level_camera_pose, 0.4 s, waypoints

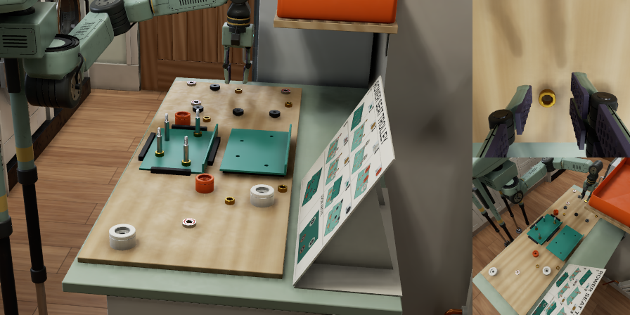R 18 727 2121, -1 100 -1, -99 -1 11, 37. Base. Camera 796, 1 42 91, 100 -2 0
R504682780499600499401499511037 B500500500

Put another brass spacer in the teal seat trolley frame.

R506686785499600500401499511037
